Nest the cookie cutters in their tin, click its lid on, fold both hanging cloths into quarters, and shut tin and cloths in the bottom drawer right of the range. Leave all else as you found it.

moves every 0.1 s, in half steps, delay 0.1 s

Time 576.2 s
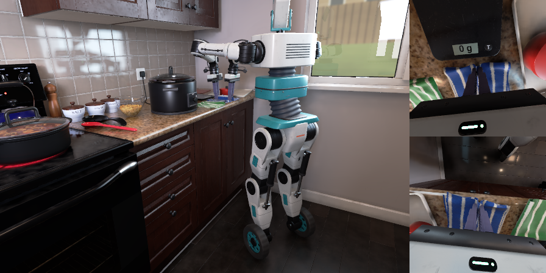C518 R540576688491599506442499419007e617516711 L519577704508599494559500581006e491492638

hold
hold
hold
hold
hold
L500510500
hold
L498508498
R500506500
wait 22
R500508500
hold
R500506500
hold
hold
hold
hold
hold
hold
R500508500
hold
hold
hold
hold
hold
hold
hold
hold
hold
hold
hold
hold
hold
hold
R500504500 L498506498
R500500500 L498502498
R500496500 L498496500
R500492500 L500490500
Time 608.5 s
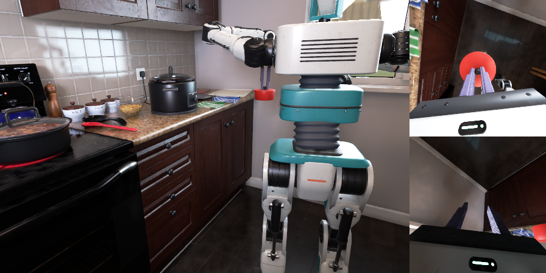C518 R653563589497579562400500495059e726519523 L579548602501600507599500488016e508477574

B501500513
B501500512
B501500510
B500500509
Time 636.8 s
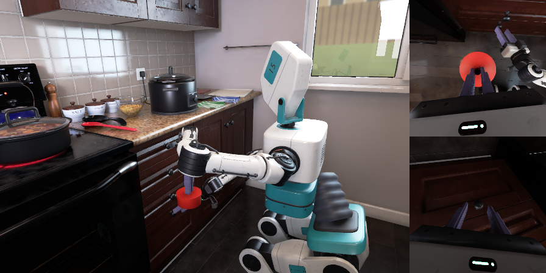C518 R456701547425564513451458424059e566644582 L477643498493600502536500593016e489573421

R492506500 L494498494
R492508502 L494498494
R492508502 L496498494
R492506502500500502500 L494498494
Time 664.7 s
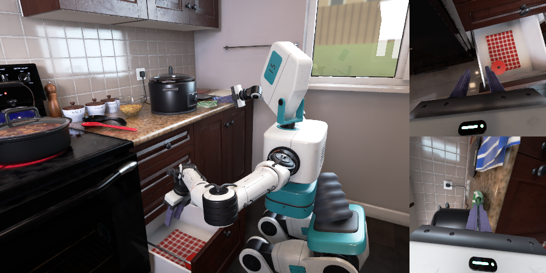C518 R516571651419526552522597486004e634591629 L460663476470593522560500580045e506592391

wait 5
R506494498
R510490492
R517484487
R521480485500500498500
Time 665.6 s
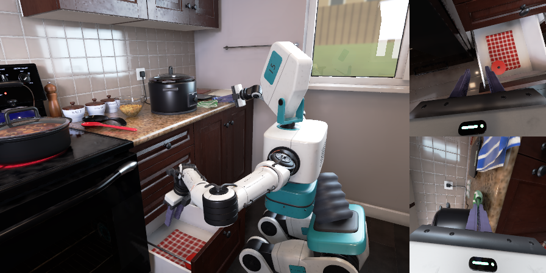C518 R517570650419526552522597486004e635590628 L460663476470593522560500580045e506592391

R525476483
R525474483498500498500
R525472483498500496500
R523470481498500496500
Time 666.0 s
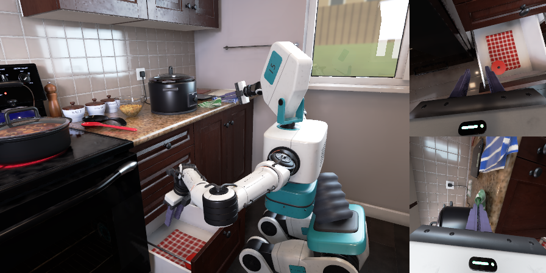C518 R523564646419528552523596485004e636588628 L460663476470593522560500580045e506592391

R521472481498500496500
R521470483498500496500
R521470483496500496500
R519472483496500496500
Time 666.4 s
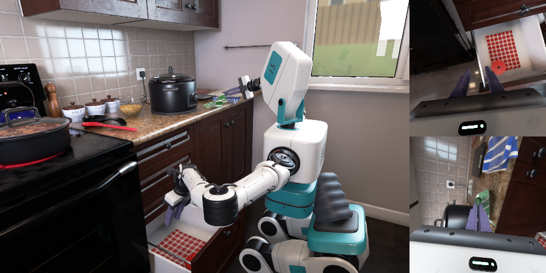C518 R527558642420530552526595484004e634586628 L460663476470593522560500580045e506592391

R517474483498500496500
R517476487
R512482490498500498500
R508490492
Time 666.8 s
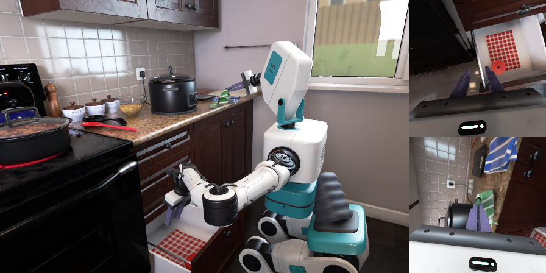C518 R531552639421533551528594482004e631583628 L460663476470593522560500580045e506592391

R504494496
hold
hold
hold
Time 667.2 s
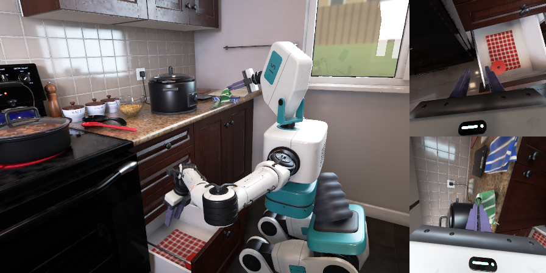C518 R532551638421534551529594482004e631582628 L460663476470593522560500580045e506592391

hold
hold
R507498486500500498500
R513496468498500496500
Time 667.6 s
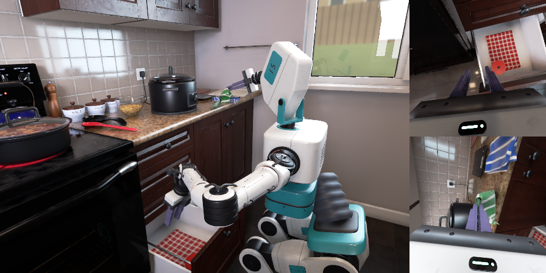C518 R533551636421534551529594482004e630582628 L460663476470593522560500580045e506592391

R516500455
R516510447496500496500e496484498
R510524444496500496500
R500538444494500494500
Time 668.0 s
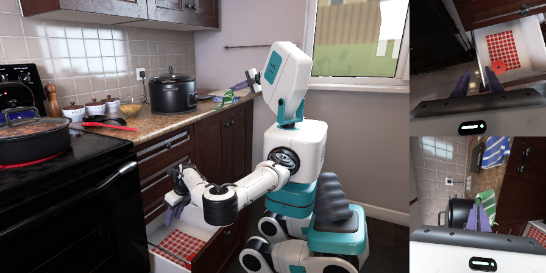C518 R536553625422537550531593480004e629579628 L460663476470593522560500580045e506592391

R492552448494500494500
R488560450494500496500
R482566453492500496500
R478570455492498496500
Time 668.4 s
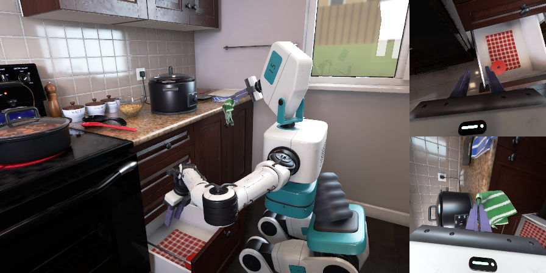C518 R534564615423541549533591476004e626579628 L460663476470593522560500580045e506592391

R478574455494498496500
R480574455494500496500
R478572455492500494500e464500501
R476570455
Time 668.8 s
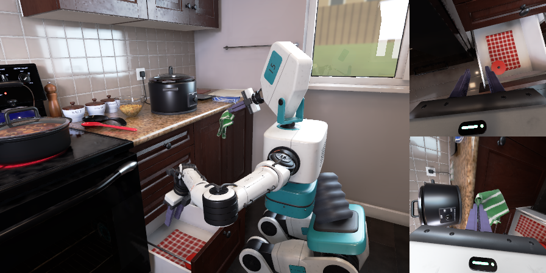C518 R528582604425546546537589471004e618581629 L460663476470593522560500580045e506592391

R474570457494500496500
R472572459492500496500
R469570461494500496500
R465568461494500498500
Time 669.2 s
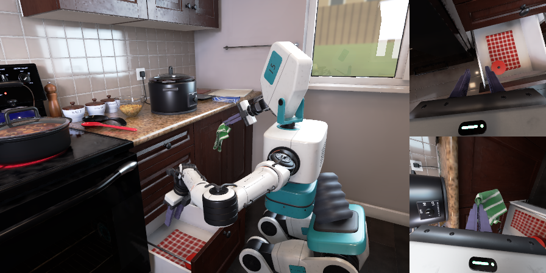C518 R522596596426550545538587468004e609582629 L460663476470593522560500580045e506592391

R461566463494500498500
R459566464496500496500
R457566464496502496500
R455566464494502498500e441522480
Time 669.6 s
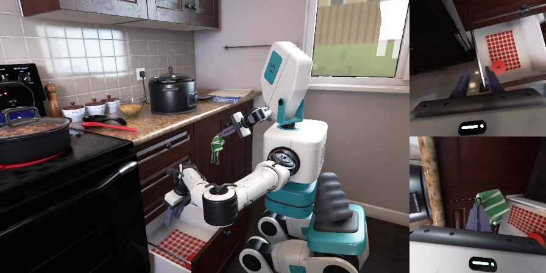C518 R512613586428553544540584464004e590589625 L460663476470593522560500580045e506592391

R455566466494500498500
R457566466494500498500
R457566464494502498500
R457566464
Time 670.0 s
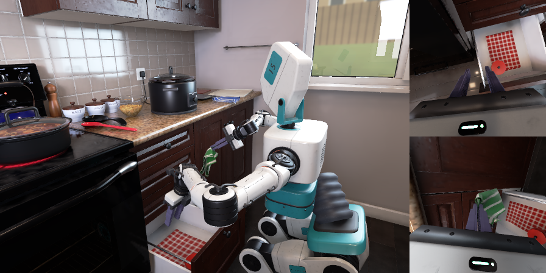C518 R502628579429556543541582460004e578595619 L460663476470593522560500580045e506592391

R457566464496500498500
R455566464494500498500
R455566466494500498500
R457564466494500498500
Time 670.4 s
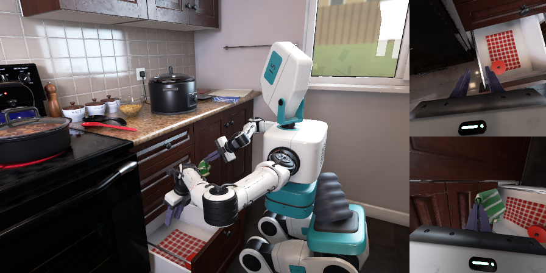C518 R494641572430558542542580458004e571602614 L460663476470593522560500580045e506592391

R461558469496502498500
R467550473496502498500e475518473
R477538481
R482524487
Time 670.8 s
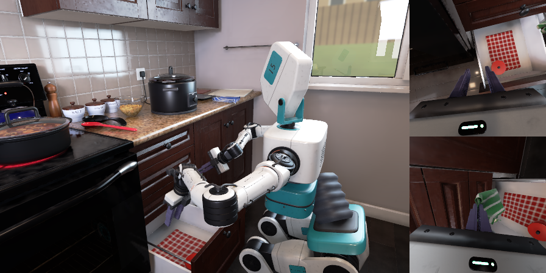C518 R485653566432561541543579455004e564608606 L460663476470593522560500580045e506592391

R492514492498500500500
hold
hold
hold
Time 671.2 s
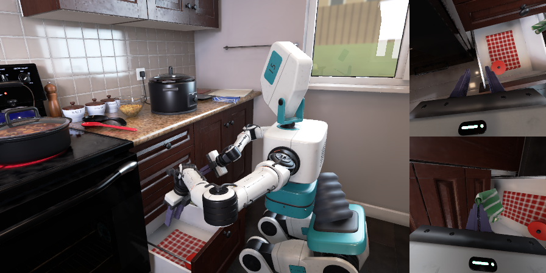C518 R484656564432561541543578455004e562610604 L460663476470593522560500580045e506592391

hold
B500500504
B500500517
B500500534
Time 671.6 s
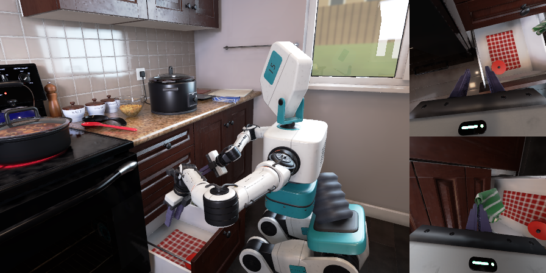C518 R483656563431561540543578455004e562610604 L460663474470593522560500580045e506592390

R498500498 L500500498 B500500549
B500500557
L500500498 B500500556
B500500547
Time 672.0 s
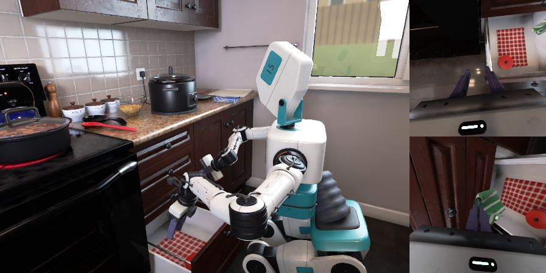C518 R474656544426561529550578462004e547610598 L465663453467593517547500588045e522592379

R500500500498498500500 B500500531
L500500502 B500500513
R502500504 L500500504
hold
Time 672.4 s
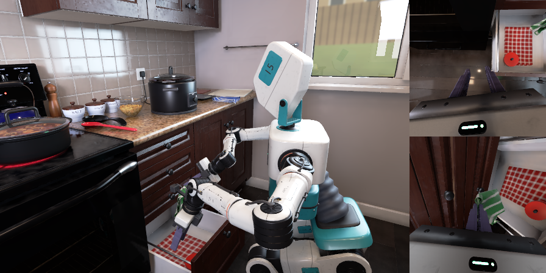C518 R470656534424561522553578466004e537610592 L468663442466593515539500592045e534592371

R500500500
hold
hold
hold
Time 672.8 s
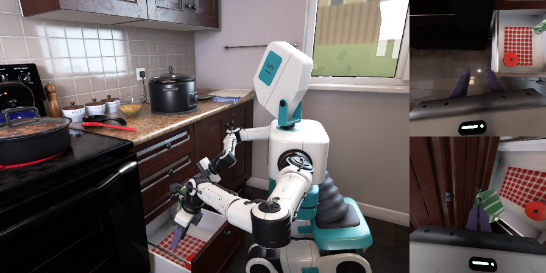C518 R470656535424561522553578466004e537610593 L468663443466593515540500592045e533592372

hold
hold
hold
hold
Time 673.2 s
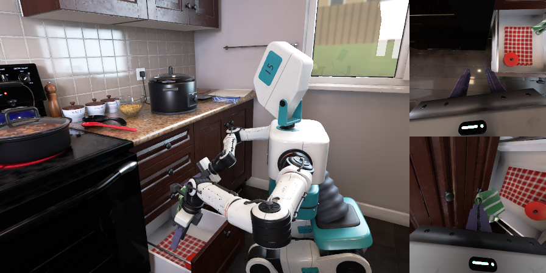C518 R470656535424561522553578466004e537610593 L468663443466593515540500592045e533592371

hold
hold
hold
hold
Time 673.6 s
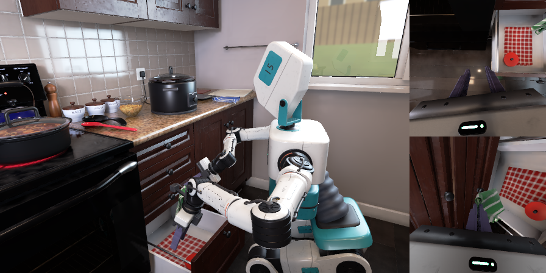C518 R470656535424561522553578466004e537610593 L468663443466593515540500592045e533592371

hold
hold
hold
hold
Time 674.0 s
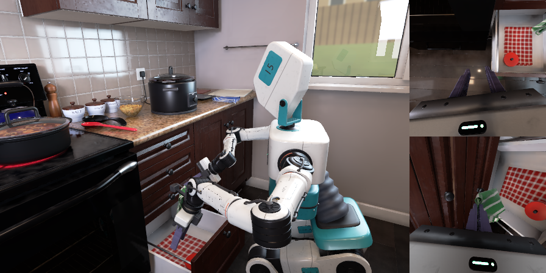C518 R470656535424561522552578466004e537610593 L468663443466593515540500592045e533592371

hold
hold
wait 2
R502510506500502498500
R504520510500506498500
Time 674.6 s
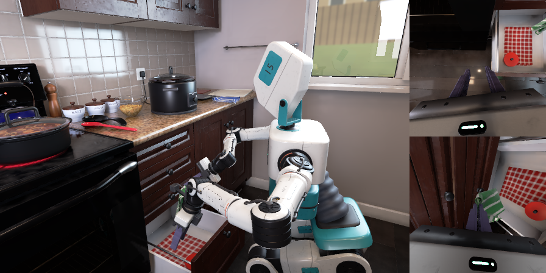C518 R470656535424561522553578466004e537610593 L468663443466593515540500592045e533592371

R505530516498510498500
R505538520498514496500
R505546524500516494500
R507548524500514494500
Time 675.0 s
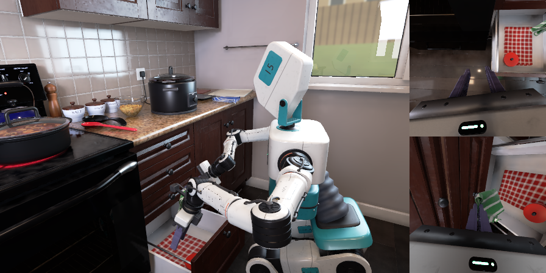C518 R471662538427563527551577461004e538614592 L468663443466593515540500592045e533592371

R509548526498516496500
R509548526498516496500
R507548524498516496500
R507548524498516494500e504518494
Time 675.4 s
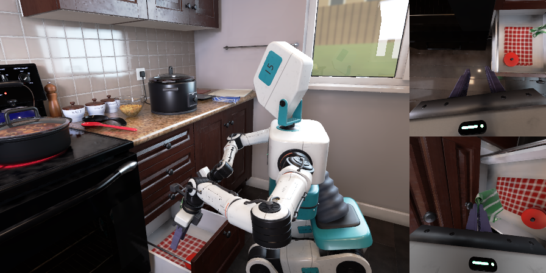C518 R473673544433565536549575455004e539620591 L468663443466593515540500592045e533592371

R507548526498516494500e504516494
R505548526498514496500e506520496
R503546528498514496500e506520496
R499544530500514496500
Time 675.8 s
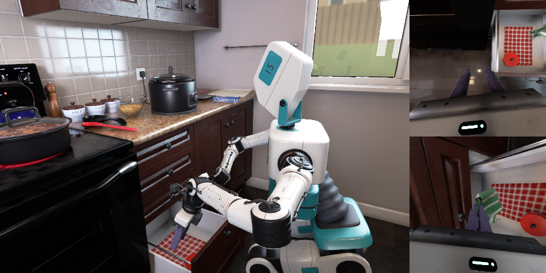C518 R474685551441568543545572448004e541625590 L468664443466593515540500592045e533592371

R495542530500512498500
R495544530500512498500
R491542530498512498500
R489540530498510498500
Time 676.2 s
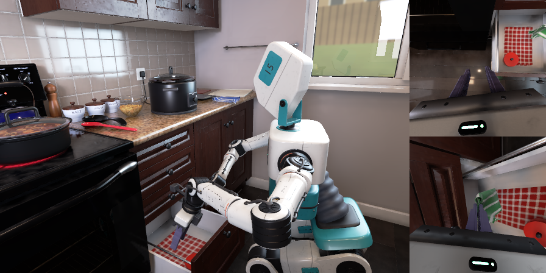C518 R473695557448569549542571444004e542629588 L468663443466593515540500592045e533592371

R487538532500510498500
R487540532500510498500
R487540532500510498500
R487538532500510500500
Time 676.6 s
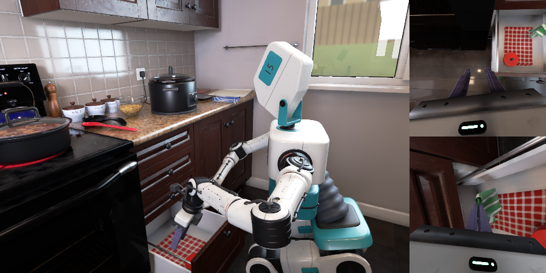C518 R471703564452570553538571441004e543632587 L468663443466593515540500592045e533592371

R489536528500508500500
R491530524500508498500
R493524518e496502490
R496516512500504500500
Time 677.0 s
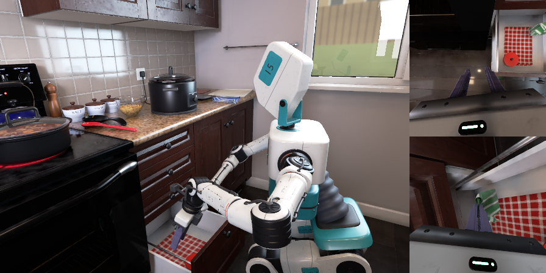C518 R468712571458570557535571438004e543635583 L468663443466593515540500592045e533592371

R498506506
R500502502
hold
R500500500
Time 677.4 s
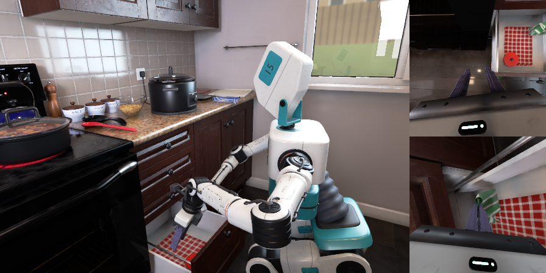C518 R468713572458570557534571438004e543635583 L468663443466593515540500592045e533592371

hold
hold
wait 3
R496504502
R492510504498500500500
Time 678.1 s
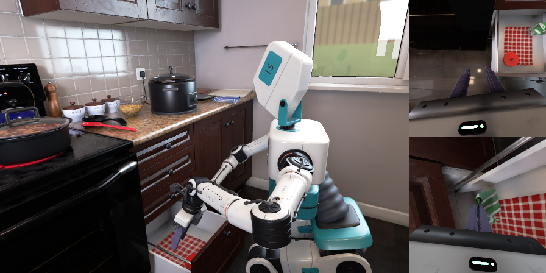C518 R468713572458570557534571438004e543635583 L468663443466593515540500592045e533592371

R490516506
R488520508
R492524506
R498526502498498500500
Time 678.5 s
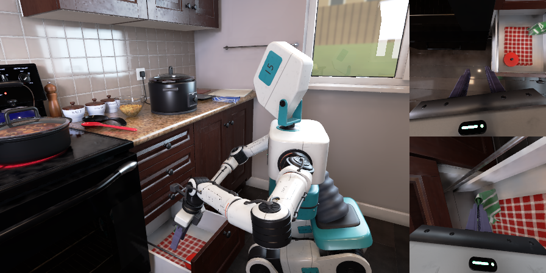C518 R465717574458571557534570438004e543637580 L468663443466593515540500592045e533592371

R506526496498496498500
R514528493498496496500
R516526491498494496500
R520524491498492494500
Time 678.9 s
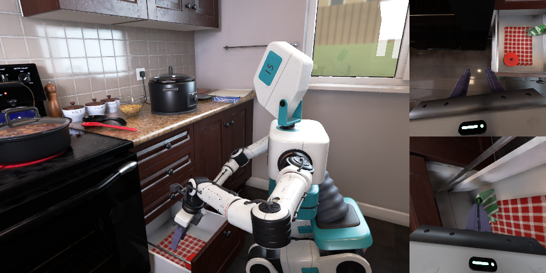C518 R467723572458572555537569438004e544639580 L468663443466593515540500592045e533592371

R522524491498492494500
R522524489498492494500
R522522489498492492500
R522522491498492492500
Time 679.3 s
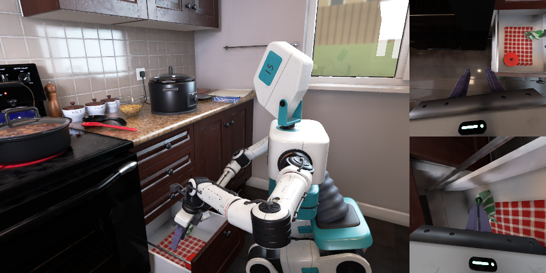C518 R472728570458575552544567440004e547641581 L468663443466593515540500592045e533592371

R520522491498492492500
R518520491498492492500
R516518493498494492500e500498502
R516518493496494490500
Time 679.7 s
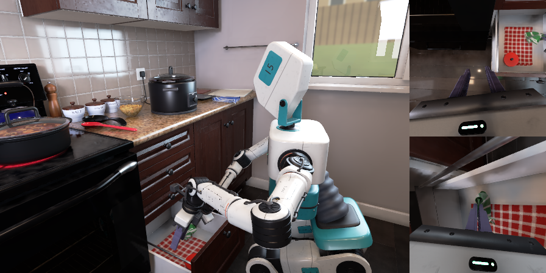C518 R476733568460578548552563442004e548642582 L468663443466593515540500592045e533592371

R516518493496492490500
R518518493496492492500
R516516493498494492500
R512514494498494494500
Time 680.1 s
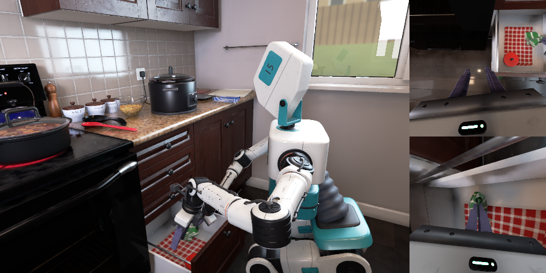C518 R480737567462581545558559444004e548642583 L468663443466593515540500592045e533592371

R510512494498496496500
R508508496498498496500
hold
hold
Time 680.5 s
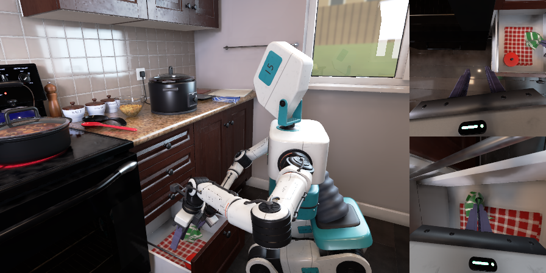C518 R482739566464583543562556445004e549643583 L468663443466593515540500592045e533592371

hold
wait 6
R504504498500498498500
R506506498500496496500
R508508496500496496500
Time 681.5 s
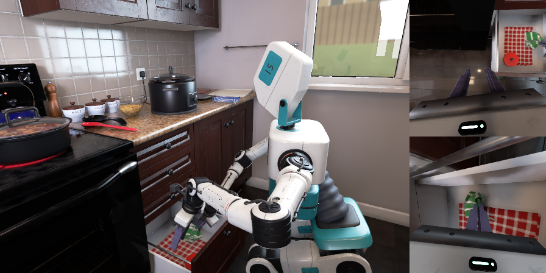C518 R483740565464583542564555446004e549643583 L468663443466593515540500592045e533592371

R508508496498498496500
R508508494498496496500
R508508496500496496500
R510508496500496496500
